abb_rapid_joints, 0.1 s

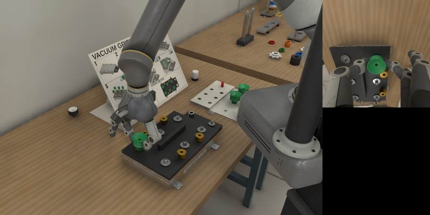R joints -59 34 4 119 -13 30 28, 279 410 890, 1 1 -100, 85 52 1, 36, tips 0 -30 175, 30 95 177, 0 29 177, -30 95 176. Torso joints 819. Base. Camera -440 556 1510, 79 -24 -56, -28 -96 0
MoveAbsJ [-58.7,34.5,3.8,119.2,-13.3,30.0,27.7], vmax, fine, tool0;
g_MoveTo 36.4;
Set_thumb [0.0,-30.3,174.7];
Set_index [30.3,95.0,176.7];
Set_middle [0.0,29.4,176.8];
Set_ring [-30.3,94.7,176.1];
Set_torso [818.6];
Set_base [0.0,0.0,0.0];

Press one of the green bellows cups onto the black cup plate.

MoveAbsJ [-58.7,34.9,3.9,118.7,-13.6,30.5,27.3], vmax, fine, tool0;
g_MoveTo 36.3;
Set_thumb [0.0,-31.9,174.8];
Set_index [30.3,95.5,175.9];
Set_middle [0.0,31.0,176.8];
Set_ring [-30.3,95.1,176.4];
